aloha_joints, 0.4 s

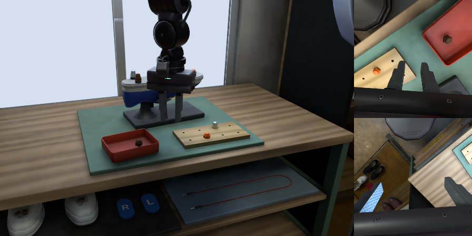R joints 154 13 -113 124 -46 47 -153, 308 5 380, 0 0 -100, 0 100 0, 110. L joints 17 114 -67 126 -38 -6 105, 215 454 94, 0 1 -100, 1 100 1, 27. Torso joints 799. Base. Camera -504 235 406, 89 25 -39, 28 -96 1
[0.303, 1.996, -1.170, 2.208, -0.664, -0.098, 1.832, 0.25, 2.681, 0.233, -1.973, 2.169, -0.801, 0.818, -2.668, 1.00, 0.799, 0.000, 0.000, 0.000]

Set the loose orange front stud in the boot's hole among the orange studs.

[0.307, 1.767, -0.965, 2.264, -0.936, -0.247, 1.906, 0.26, 2.681, 0.234, -1.971, 2.170, -0.801, 0.817, -2.666, 1.00, 0.799, 0.000, 0.000, 0.000]
